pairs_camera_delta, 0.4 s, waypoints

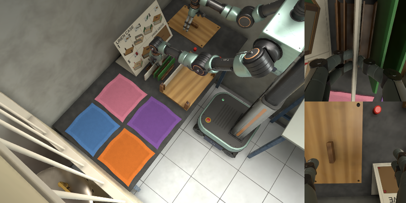R 267 -534 1726, 3 38 93, -62 73 -28, 126, tips 0 -75 146, 12 74 147, -12 74 147. L 21 -250 1708, -2 34 94, 79 58 -19, 2, tips 0 10 145, 12 -9 146, -12 -9 147. Base. Camera 2368, -2 -38 -93

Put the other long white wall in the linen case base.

R: position x=+0 y=+0 z=+0 rotation rx=+0.0 ry=-0.1 rz=+0.0 | L: position x=+5 y=-30 z=-87 grip=-2 thumb thumb_x=+0 thumb_y=-25 thumb_z=-15 index index_x=+0 index_y=+20 index_z=-10 middle middle_x=+0 middle_y=+20 middle_z=-10
